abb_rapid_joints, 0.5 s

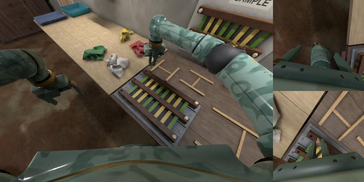R joints 89 14 -80 57 114 -112 73, 615 -117 120, 0 -1 -100, 10 -99 1, 16. L joints 67 74 -62 129 118 -114 113, 376 324 128, 0 0 -100, 39 -92 0, 110. Torso joints 296. Base. Camera 153 -2 518, 54 -2 -84, -3 -100 0
T_ROB_R: MoveAbsJ [89.4,13.5,-80.3,56.7,114.3,-111.9,72.7], vmax, fine, tool0;
T_ROB_R: g_MoveTo 16.5;
T_ROB_L: MoveAbsJ [66.6,73.7,-62.0,128.8,118.4,-113.6,113.1], vmax, fine, tool0;
T_ROB_L: g_MoveTo 110.0;
Set_torso [296.3];
Set_base [0.0,0.0,0.0];

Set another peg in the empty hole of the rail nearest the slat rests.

T_ROB_R: MoveAbsJ [88.7,7.0,-80.9,49.0,111.8,-108.7,77.0], vmax, fine, tool0;
T_ROB_R: g_MoveTo 0.0;
T_ROB_L: MoveAbsJ [66.5,73.8,-62.0,128.8,118.3,-113.5,113.0], vmax, fine, tool0;
